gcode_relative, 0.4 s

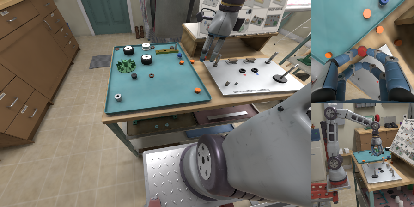R 682 -99 80, -1 0 -100, 77 -64 -1, 18, tips 19 -17 146, 18 17 146, -18 6 143, -18 -6 142. Base. Camera 318 179 317, 57 -9 -81, -16 -99 0

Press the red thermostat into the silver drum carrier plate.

G91 G1 X-11.5 Y-44.9 Z0.0 A0.1 B0.0 C-28.1 S3.3
